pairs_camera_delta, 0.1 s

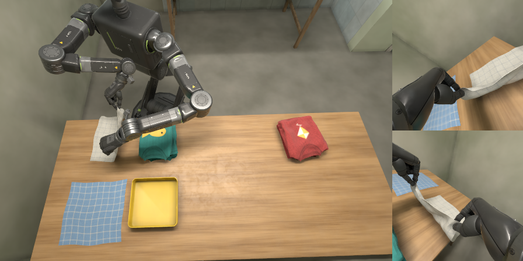R -411 -122 1097, 1 76 65, -88 32 -35, 0, tips 12 39 125, 17 51 125, 6 45 63, -10 43 56, -22 42 51. L -395 85 993, -17 50 85, 97 -6 23, 0, tips 20 -43 125, 17 -52 126, 6 -45 63, -10 -43 56, -22 -42 51. Base. Camera 1074, -1 -42 -91

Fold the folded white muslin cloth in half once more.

R: position x=-10 y=+1 z=+0 rotation rx=+1.3 ry=+2.7 rz=-1.2 grip=+1 thumb thumb_x=+6 thumb_y=+22 thumb_z=-9 index index_x=+4 index_y=-21 index_z=-10 middle middle_x=+0 middle_y=+0 middle_z=+0 ring ring_x=-1 ring_y=+0 ring_z=+0 little little_x=+0 little_y=+0 little_z=+0 | L: position x=-13 y=+1 z=+0 rotation rx=+0.7 ry=+2.8 rz=-1.3 thumb thumb_x=-2 thumb_y=-22 thumb_z=-9 index index_x=+4 index_y=+22 index_z=-10 middle middle_x=+0 middle_y=+0 middle_z=+0 ring ring_x=+0 ring_y=+0 ring_z=+0 little little_x=+1 little_y=+1 little_z=+1 | base forward=+0 left=+0 turn_left=+0.0
